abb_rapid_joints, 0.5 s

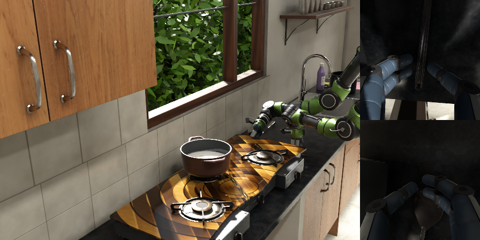R joints 22 23 55 67 -83 56, 655 -279 787, 43 30 -85, -8 -92 -37, 7, tips 0 -13 145, 12 12 146, -12 11 146. L joints -45 20 71 38 -77 114, 398 -199 792, -8 3 -100, -32 -95 0, 23, tips 0 20 145, 12 -20 147, -12 -20 146. Torso joints 648. Base. Camera 436 1818 1638, 26 -91 -32, -96 -26 -4
T_ROB_R: MoveAbsJ [22.0,22.9,55.3,66.6,-82.6,56.1], vmax, fine, tool0;
T_ROB_R: g_MoveTo 7.4;
T_ROB_R: Set_thumb [0.0,-12.9,145.4];
T_ROB_R: Set_index [11.5,12.2,146.3];
T_ROB_R: Set_middle [-11.5,11.1,146.1];
T_ROB_L: MoveAbsJ [-45.1,19.9,70.6,38.3,-77.5,113.9], vmax, fine, tool0;
T_ROB_L: g_MoveTo 22.7;
T_ROB_L: Set_thumb [0.0,20.1,145.4];
T_ROB_L: Set_index [11.5,-19.6,146.5];
T_ROB_L: Set_middle [-11.5,-19.8,146.5];
Set_torso [647.7];
Set_base [0.0,0.0,0.0];

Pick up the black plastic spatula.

T_ROB_R: MoveAbsJ [21.9,23.5,53.7,66.6,-82.2,55.3], vmax, fine, tool0;
T_ROB_R: g_MoveTo 8.9;
T_ROB_R: Set_index [11.5,12.1,146.4];
T_ROB_R: Set_middle [-11.5,13.9,147.6];
T_ROB_L: MoveAbsJ [-45.1,20.7,66.4,38.8,-74.9,111.8], vmax, fine, tool0;
T_ROB_L: g_MoveTo 24.8;
T_ROB_L: Set_thumb [0.0,21.1,145.8];
T_ROB_L: Set_index [11.5,-20.7,146.8];
T_ROB_L: Set_middle [-11.5,-20.9,146.8];
Set_base [0.0,0.2,0.0];
